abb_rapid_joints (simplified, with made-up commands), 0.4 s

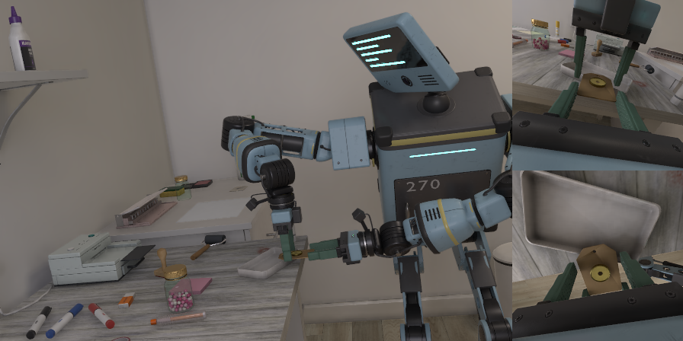R joints 44 107 -18 130 98 -72 -56, 356 -426 38, 0 1 -100, -100 -1 0, 70. L joints 108 -15 -109 81 120 17 138, 355 -362 32, 1 -100 -7, -100 -1 0, 60. Torso joints 280. Camera 1734 -207 494, -97 -19 -16, -17 97 -14
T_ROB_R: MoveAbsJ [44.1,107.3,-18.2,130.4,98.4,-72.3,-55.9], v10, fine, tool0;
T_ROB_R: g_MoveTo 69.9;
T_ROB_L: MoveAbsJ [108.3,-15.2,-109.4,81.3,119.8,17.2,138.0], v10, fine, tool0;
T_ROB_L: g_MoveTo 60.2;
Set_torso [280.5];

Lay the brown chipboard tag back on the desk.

T_ROB_R: MoveAbsJ [44.5,107.6,-18.0,130.4,99.1,-72.6,-56.0], v10, fine, tool0;
T_ROB_R: g_MoveTo 75.4;
T_ROB_L: g_MoveTo 50.3;
